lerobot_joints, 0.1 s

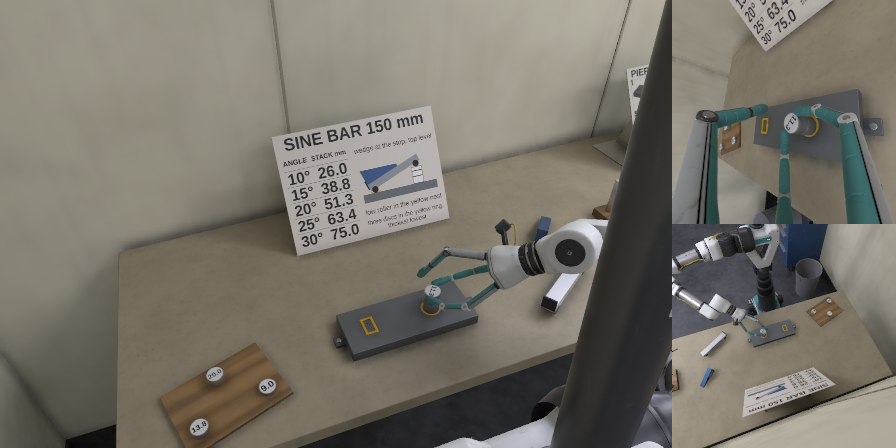R joints 108 83 -120 122 -76 22 -26, 523 -158 90, 53 63 -58, -37 -44 -82, 43, tips 0 -34 200, 21 12 200, -21 13 200. Torso joints 294. Camera -129 224 853, 75 -22 -62, -32 -95 -6
{"j1.pos": 108.3, "j2.pos": 83.1, "j3.pos": -120.1, "j4.pos": 122.4, "j5.pos": -76.3, "j6.pos": 22.4, "j7.pos": -26.2, "grip.pos": 25, "thumb_x.pos": 0.0, "thumb_y.pos": -34.3, "thumb_z.pos": 199.6, "index_x.pos": 21.4, "index_y.pos": 11.8, "index_z.pos": 200.2, "middle_x.pos": -21.1, "middle_y.pos": 13.3, "middle_z.pos": 200.4, "t1.pos": 293.6}

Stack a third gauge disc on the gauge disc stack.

{"j1.pos": 108.8, "j2.pos": 83.4, "j3.pos": -119.7, "j4.pos": 122.7, "j5.pos": -76.3, "j6.pos": 23.2, "j7.pos": -25.7, "grip.pos": 25, "thumb_x.pos": 0.0, "thumb_y.pos": -34.0, "thumb_z.pos": 199.6, "index_x.pos": 21.9, "index_y.pos": 12.3, "index_z.pos": 200.7, "middle_x.pos": -21.3, "middle_y.pos": 13.7, "middle_z.pos": 200.9, "t1.pos": 293.7}
